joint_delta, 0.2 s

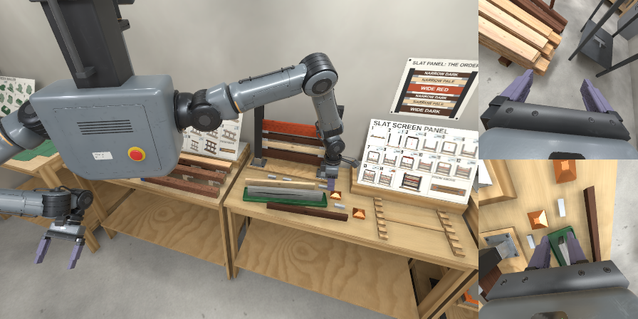R joints 7 111 -74 91 -27 13 19, 131 -743 108, -5 -11 -99, -93 37 0, 34. L joints -57 55 -57 142 56 -112 18, -190 273 131, -78 22 -59, 11 97 22, 94. Torso joints 407. Base. Camera -659 -335 840, 81 -1 -58, -4 -100 -4

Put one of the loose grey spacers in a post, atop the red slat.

R496464448436558533485500 L500500500500500499500500
